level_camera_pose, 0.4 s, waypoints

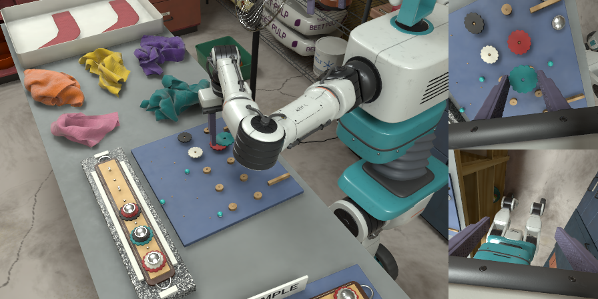R 332 643 1291, 6 95 -31, 84 12 54, 128. L 5 817 864, 0 100 0, 96 0 28, 55. Base. Camera 923, 0 71 71, 100 0 0
R583661573506595469584512554128 L501704466500600500596500528055 B500500500

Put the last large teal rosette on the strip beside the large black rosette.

L469704455500600500596500528054
